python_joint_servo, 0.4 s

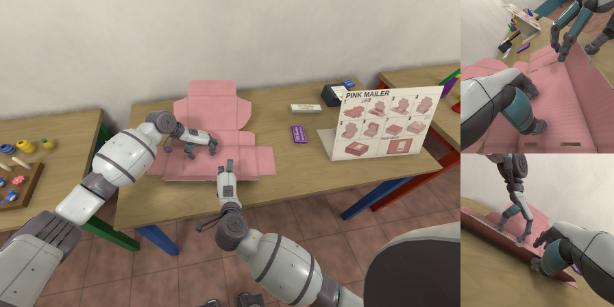R joints 0 22 -45 118 -58 -62 74, 482 -54 822, 58 -10 -81, 79 -13 59, 37, tips 27 54 149, 38 108 158, 4 114 149. L joints 44 27 -48 85 69 -66 -49, 643 31 803, 1 -1 -100, -15 99 -1, 68, tips 20 -17 153, 29 -105 155, 6 -105 155. Torso joints 562. Base. Head -9 54. Camera 105 -10 1532, 58 -10 -81, -16 -99 0
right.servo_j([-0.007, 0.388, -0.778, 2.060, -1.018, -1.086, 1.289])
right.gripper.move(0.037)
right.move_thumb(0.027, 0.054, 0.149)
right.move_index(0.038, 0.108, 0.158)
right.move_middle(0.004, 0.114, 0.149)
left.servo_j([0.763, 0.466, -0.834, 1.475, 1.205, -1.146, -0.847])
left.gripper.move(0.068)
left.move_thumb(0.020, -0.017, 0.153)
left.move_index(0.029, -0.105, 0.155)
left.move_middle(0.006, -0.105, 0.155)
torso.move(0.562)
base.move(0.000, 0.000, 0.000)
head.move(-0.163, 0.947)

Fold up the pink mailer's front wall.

right.servo_j([0.163, 0.358, -0.660, 2.112, -0.450, -1.313, 0.937])
right.gripper.move(0.020)
right.move_thumb(0.019, 0.062, 0.146)
left.servo_j([0.762, 0.461, -0.840, 1.455, 1.199, -1.143, -0.858])
left.gripper.move(0.072)
left.move_thumb(0.021, -0.013, 0.154)
left.move_index(0.030, -0.108, 0.154)
left.move_middle(0.006, -0.103, 0.155)
torso.move(0.560)
